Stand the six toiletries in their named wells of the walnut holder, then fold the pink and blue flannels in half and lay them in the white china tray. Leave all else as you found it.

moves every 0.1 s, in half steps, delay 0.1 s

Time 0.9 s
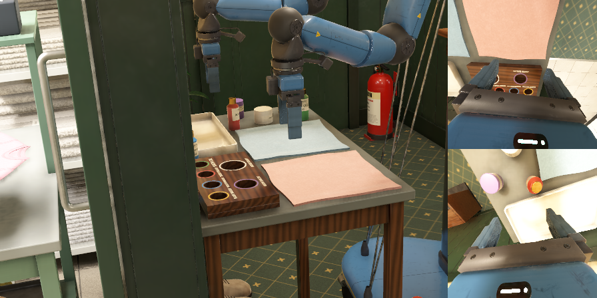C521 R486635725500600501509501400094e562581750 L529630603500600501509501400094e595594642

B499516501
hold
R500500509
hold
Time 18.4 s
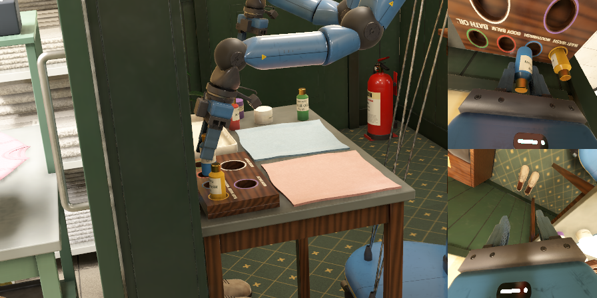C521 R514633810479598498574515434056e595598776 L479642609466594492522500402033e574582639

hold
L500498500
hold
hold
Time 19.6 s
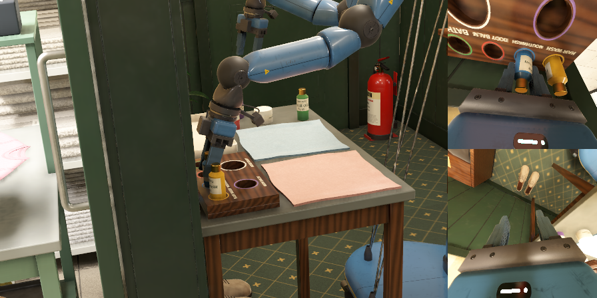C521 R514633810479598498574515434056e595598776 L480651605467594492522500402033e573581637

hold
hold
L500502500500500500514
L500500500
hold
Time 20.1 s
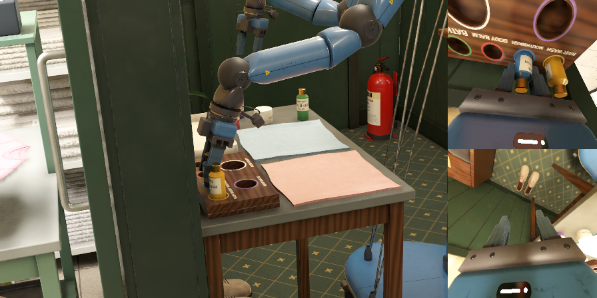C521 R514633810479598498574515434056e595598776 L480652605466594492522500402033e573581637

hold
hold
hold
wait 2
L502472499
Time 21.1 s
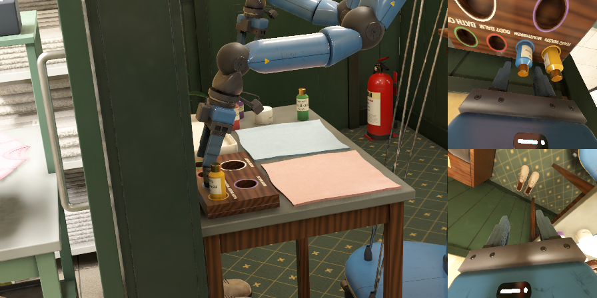C521 R514633810479598498574515434056e595598776 L480641605466594492522500402047e575582637

L509456566501500497500
L513484588
L514500601501500497500
L514508605502500495500
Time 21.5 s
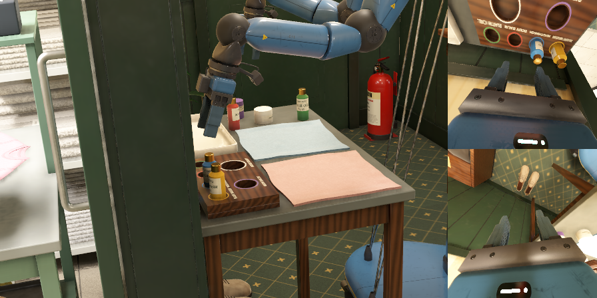C521 R514633810479598498574515434056e595598776 L482630617467594492522500402054e577585643

L515508603
L515508603500500496500
L515508603
L515506603503500497500
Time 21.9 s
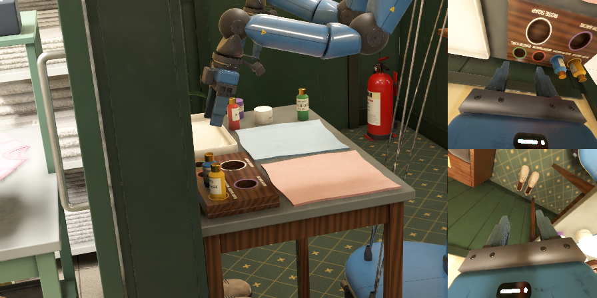C521 R514633810479598498574515434056e595598776 L485632641470595493522499402054e581589652

L517506602503500497500
L515506603501502497500
L515508603500502496500
L514508601502500495500
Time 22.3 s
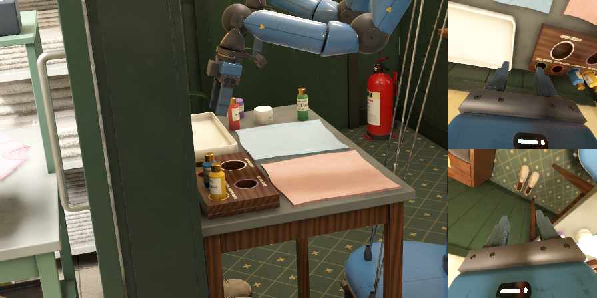C521 R514633810479598498574515434056e595598776 L488633663472596493521500402054e583590661

L514506601
L515504603501500497500
L515506603502500495500
L515506603
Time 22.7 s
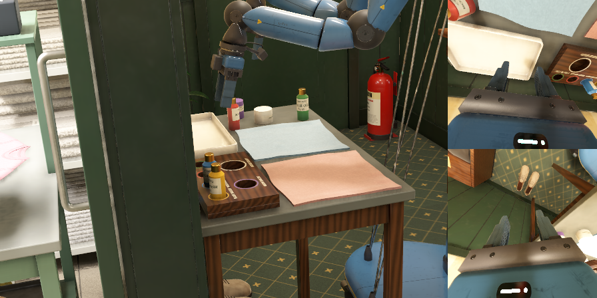C521 R514633810479598498574515434056e595598776 L492635689476597494522499402054e582588671

L517506602501500497500
L516506600501500497500
L514506596503500497500
L511504578
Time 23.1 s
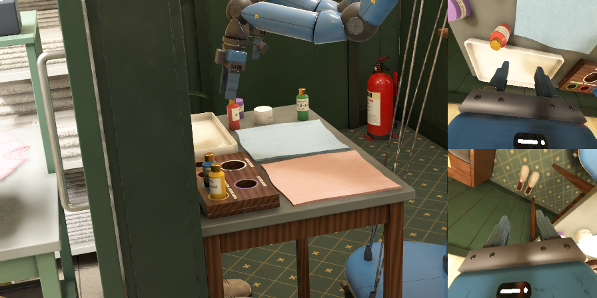C521 R514633810479598498574515434056e595598776 L495636709478597494522499402054e580585679

L507502556501502497500
L504500529
L502498510
hold
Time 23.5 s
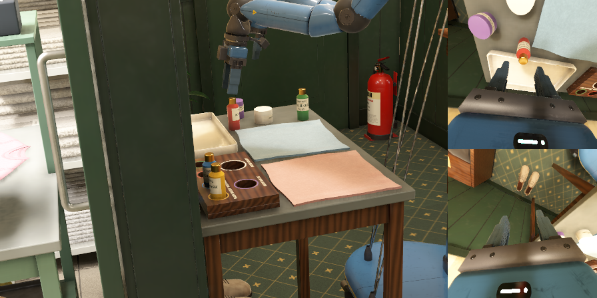C521 R514633810479598498574515434056e595598776 L497637722480598495521499402054e578582685

hold
hold
hold
L502522499
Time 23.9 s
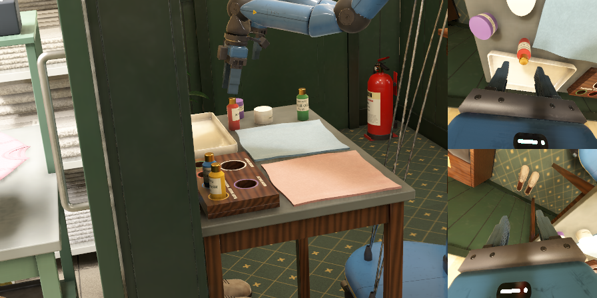C521 R514633810479598498574515434056e595598776 L497637722480598495521500402054e578582685

L501544497
L501562497
L500572500
L500562500
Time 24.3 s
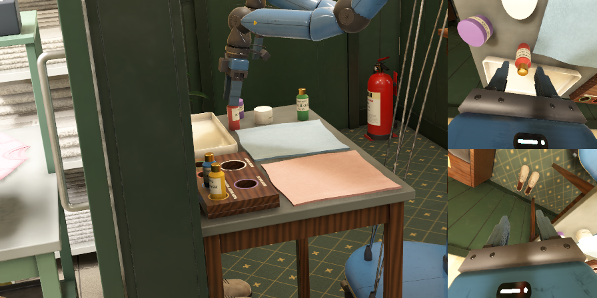C521 R514633810479598498574515434056e595598776 L497650722480598495521499402054e578581685

L500544500501500502460
L500526500501500502460
L503512501500500500460
hold
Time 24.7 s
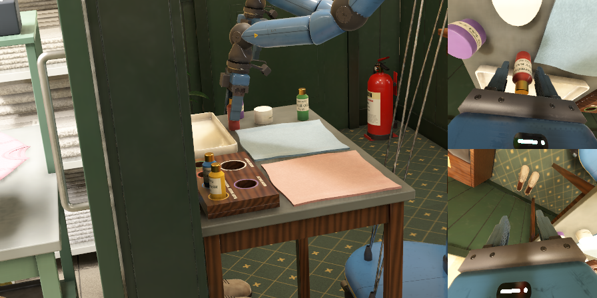C521 R514633810479598498574515434056e595598776 L497657722479598495521500402054e577580686

L500500500500500500460
L500500500500500500465
hold
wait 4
L498470496
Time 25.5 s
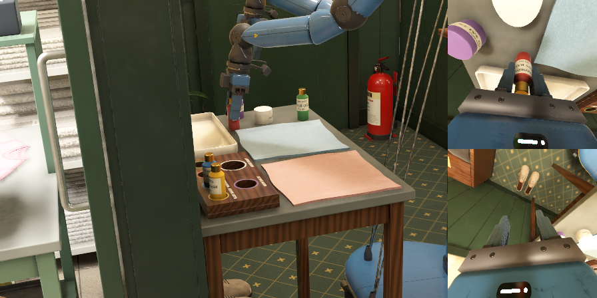C521 R514633810479598498574515434056e595598776 L497657722480598495521500402033e576580686

L497442488
L494434461
L488440429
L483464407
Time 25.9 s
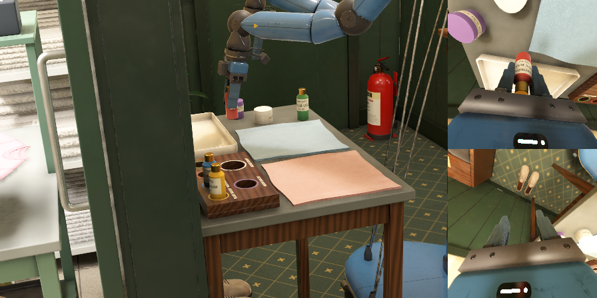C521 R514634810479598498574514434056e595598776 L496645716479598495521500402033e579583683

L480488395
L477498390
L477500390
L478500392
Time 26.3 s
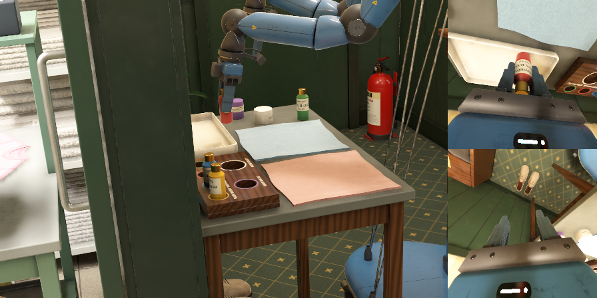C521 R514633810479598498574514434056e595598776 L491642690480598496521500402033e579587670

L480500391
L480498391
L480498391
L478500392
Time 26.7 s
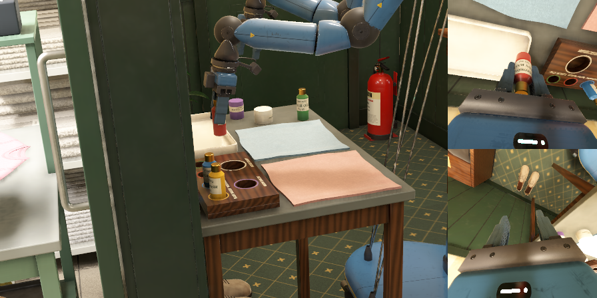C521 R514633810479598498574515434056e595598776 L487642668480598496521500402033e578587663

L478500392
L479498393
L481500393
L480502391
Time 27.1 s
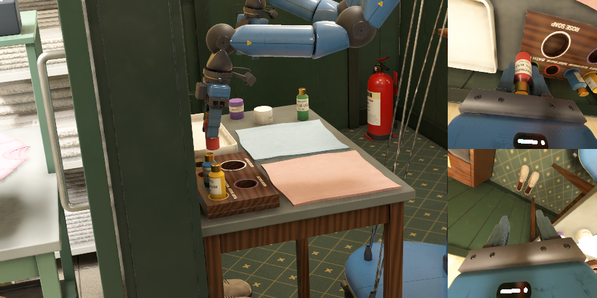C521 R514633810479598498574515434056e595598776 L482643644480598495521500402033e574584654

L481508397
L485512417
L489512441
L495506469
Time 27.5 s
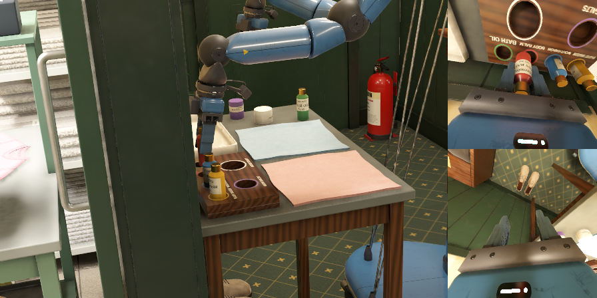C521 R514633810479598498574515434056e595598776 L478645624480598496521500402033e568578644

L498500490
hold
hold
hold
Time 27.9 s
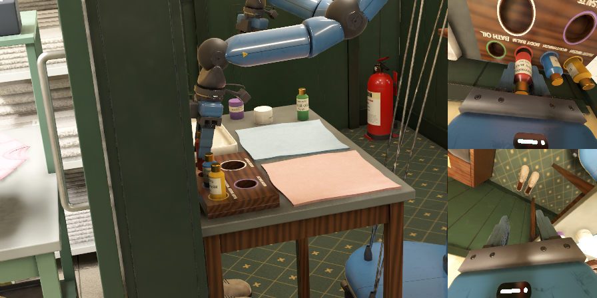C521 R514633810479598498574515434056e595598776 L477646621480598495521500402033e566576642

hold
L500510500
L502520499
L502524499
L500524500
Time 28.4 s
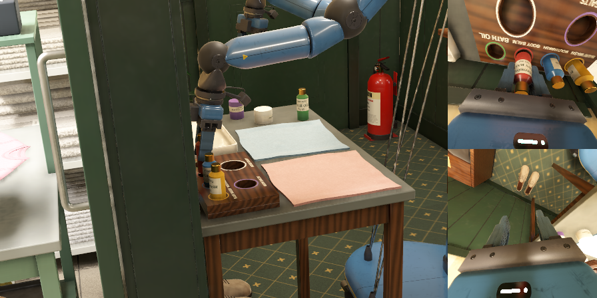C521 R514633810479598498574515434056e595598776 L477648621480598495521500402033e566576642

L500524500
L500522500
L500514500
hold
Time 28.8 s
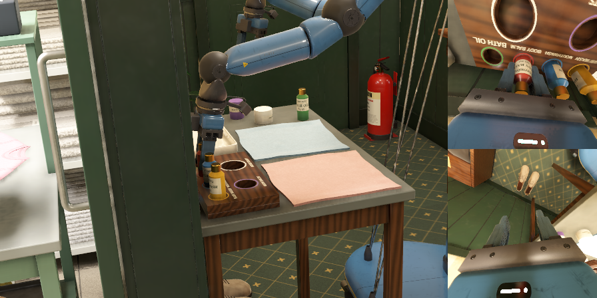C521 R514633810479598498574515434056e595598776 L477654621480598495521500402033e564574642

hold
hold
L500502500502500499514
L500500500
